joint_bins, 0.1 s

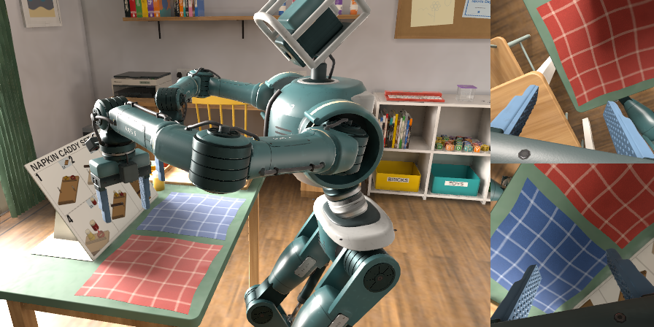R joints 98 37 -91 113 -82 91 -48, 399 -112 195, 0 -1 -100, 83 56 0, 78. L joints 101 37 -92 92 99 -94 -1, 492 167 225, 0 0 -100, -83 -56 0, 78. Torso joints 344. Base. Camera 340 958 611, -12 -93 -35, -99 14 -1

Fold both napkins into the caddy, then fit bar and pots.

127 122 125 123 126 124 150 174 124 130 128 127 124 131 103 174 130 128 128 128
